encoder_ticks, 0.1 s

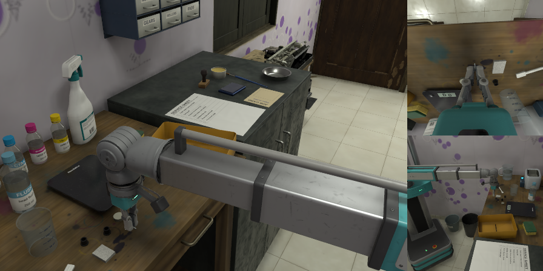R joints -51 156 152 0 -90 6, 541 617 59, 0 0 -100, -71 70 0, 3. Torso joints 615. Camera -42 596 623, 83 -20 -52, -23 -97 0
1462,156,152,2048,1026,2115,3,615

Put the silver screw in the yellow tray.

1462,156,152,2048,1026,2115,0,643
